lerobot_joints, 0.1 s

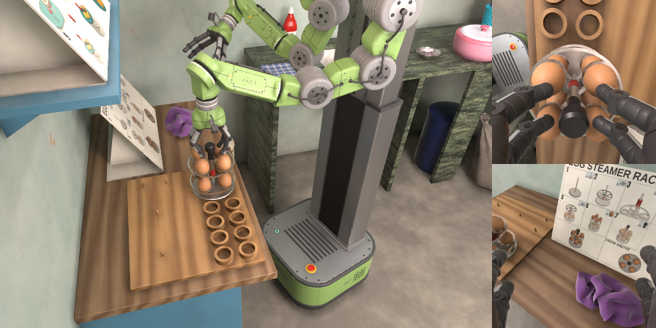R joints 70 -54 64 109 102 -126 72, 359 -347 293, 81 21 -55, 25 -97 0, 126, tips 18 -74 147, 18 74 147, -18 74 147, -18 -74 147. L joints -22 7 55 50 58 -145 -117, 527 13 183, 0 0 -100, 96 -29 0, 40, tips 19 28 147, 18 -28 147, -18 -28 146, -18 28 147. Torso joints 806. Base. Camera 930 852 884, -41 -65 -63, -84 54 -1
{"right_j1.pos": 69.8, "right_j2.pos": -54.0, "right_j3.pos": 64.3, "right_j4.pos": 108.8, "right_j5.pos": 102.4, "right_j6.pos": -125.7, "right_j7.pos": 71.9, "right_grip.pos": 100, "right_thumb_x.pos": 18.4, "right_thumb_y.pos": -73.8, "right_thumb_z.pos": 146.7, "right_index_x.pos": 18.4, "right_index_y.pos": 73.6, "right_index_z.pos": 146.7, "right_middle_x.pos": -18.4, "right_middle_y.pos": 73.6, "right_middle_z.pos": 146.7, "right_ring_x.pos": -18.4, "right_ring_y.pos": -73.6, "right_ring_z.pos": 146.7, "left_j1.pos": -22.3, "left_j2.pos": 6.6, "left_j3.pos": 55.3, "left_j4.pos": 49.5, "left_j5.pos": 58.1, "left_j6.pos": -145.1, "left_j7.pos": -116.8, "left_grip.pos": 32, "left_thumb_x.pos": 18.5, "left_thumb_y.pos": 28.2, "left_thumb_z.pos": 146.9, "left_index_x.pos": 18.4, "left_index_y.pos": -27.9, "left_index_z.pos": 146.7, "left_middle_x.pos": -18.4, "left_middle_y.pos": -28.4, "left_middle_z.pos": 146.5, "left_ring_x.pos": -18.4, "left_ring_y.pos": 28.3, "left_ring_z.pos": 146.7, "t1.pos": 805.6, "forward.pos": 0.0, "left.pos": 0.0, "turn_left.pos": 0.0}

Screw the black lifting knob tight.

{"right_j1.pos": 69.9, "right_j2.pos": -54.2, "right_j3.pos": 63.2, "right_j4.pos": 108.2, "right_j5.pos": 101.3, "right_j6.pos": -124.3, "right_j7.pos": 69.4, "right_grip.pos": 100, "right_thumb_x.pos": 18.4, "right_thumb_y.pos": -73.8, "right_thumb_z.pos": 146.7, "right_index_x.pos": 18.4, "right_index_y.pos": 73.6, "right_index_z.pos": 146.7, "right_middle_x.pos": -18.4, "right_middle_y.pos": 73.6, "right_middle_z.pos": 146.7, "right_ring_x.pos": -18.4, "right_ring_y.pos": -73.6, "right_ring_z.pos": 146.7, "left_j1.pos": -22.3, "left_j2.pos": 6.5, "left_j3.pos": 54.9, "left_j4.pos": 49.9, "left_j5.pos": 57.7, "left_j6.pos": -144.6, "left_j7.pos": -117.2, "left_grip.pos": 32, "left_thumb_x.pos": 18.5, "left_thumb_y.pos": 27.8, "left_thumb_z.pos": 147.1, "left_index_x.pos": 18.4, "left_index_y.pos": -28.2, "left_index_z.pos": 146.8, "left_middle_x.pos": -18.4, "left_middle_y.pos": -28.1, "left_middle_z.pos": 146.4, "left_ring_x.pos": -18.4, "left_ring_y.pos": 27.9, "left_ring_z.pos": 146.7, "t1.pos": 815.8, "forward.pos": 0.0, "left.pos": 0.0, "turn_left.pos": 0.0}
